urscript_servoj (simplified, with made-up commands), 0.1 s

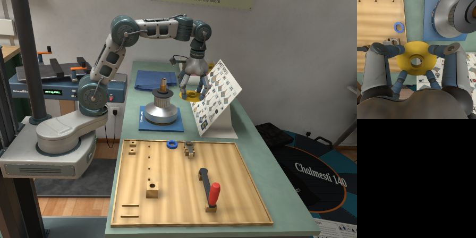R joints -48 38 19 75 -1 85 -34, 573 198 1076, 0 0 -100, 71 71 0, 83, tips 0 -50 157, 51 0 158, 0 51 158, -51 0 157. Torso joints 577. Base. Camera 374 -851 1550, 13 86 -50, 99 -9 10
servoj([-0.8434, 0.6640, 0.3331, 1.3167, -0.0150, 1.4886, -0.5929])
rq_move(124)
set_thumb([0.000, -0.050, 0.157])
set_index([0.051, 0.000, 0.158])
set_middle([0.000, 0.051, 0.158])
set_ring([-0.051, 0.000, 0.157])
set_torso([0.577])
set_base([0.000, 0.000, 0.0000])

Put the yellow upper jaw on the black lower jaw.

servoj([-0.8917, 0.6246, 0.2831, 1.3107, -0.0750, 1.5498, -0.4465])
rq_move(147)
set_thumb([0.000, -0.037, 0.154])
set_index([0.029, 0.000, 0.153])
set_middle([0.000, 0.030, 0.153])
set_ring([-0.030, 0.000, 0.153])
set_base([0.000, 0.000, -0.0001])
